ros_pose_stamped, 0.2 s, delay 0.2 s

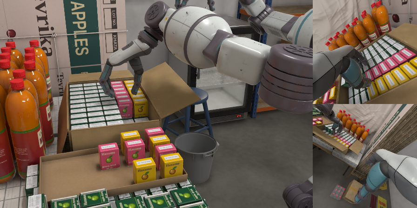R 452 -560 427, 0 0 -100, 100 0 0, 119, tips 21 -14 152, 30 130 154, 6 130 155. L 841 -184 238, 4 1 -100, -100 3 -4, 51, tips 22 -22 153, 34 -93 155, 9 -94 155. Base. Camera 992 775 622, -24 -88 -41, -96 26 0
right_pose: {position: {x: 0.4517, y: -0.5599, z: 0.4268}, orientation: {x: -0.707, y: -0.707, z: 0.000, w: 0.000}}
right_gripper: {position: 0.1190}
right_thumb: {thumb_x: 0.0213, thumb_y: -0.0136, thumb_z: 0.1519}
right_index: {index_x: 0.0299, index_y: 0.1296, index_z: 0.1536}
right_middle: {middle_x: 0.0058, middle_y: 0.1303, middle_z: 0.1545}
left_pose: {position: {x: 0.8406, y: -0.1835, z: 0.2380}, orientation: {x: -0.696, y: 0.718, z: -0.011, w: 0.016}}
left_gripper: {position: 0.0513}
left_thumb: {thumb_x: 0.0216, thumb_y: -0.0218, thumb_z: 0.1530}
left_index: {index_x: 0.0338, index_y: -0.0934, index_z: 0.1545}
left_middle: {middle_x: 0.0088, middle_y: -0.0936, middle_z: 0.1547}
base: {forward: 0.0000, left: 0.0000, turn_left: 0.000}

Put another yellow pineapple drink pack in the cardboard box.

right_pose: {position: {x: 0.4515, y: -0.5593, z: 0.4271}, orientation: {x: -0.707, y: -0.707, z: 0.000, w: 0.000}}
right_thumb: {thumb_x: 0.0212, thumb_y: -0.0135, thumb_z: 0.1519}
left_pose: {position: {x: 0.8430, y: -0.1055, z: 0.2508}, orientation: {x: -0.701, y: 0.713, z: -0.014, w: 0.014}}
left_thumb: {thumb_x: 0.0218, thumb_y: -0.0219, thumb_z: 0.1531}
left_middle: {middle_x: 0.0087, middle_y: -0.0937, middle_z: 0.1547}
base: {forward: -0.0001, left: 0.0000, turn_left: 0.000}
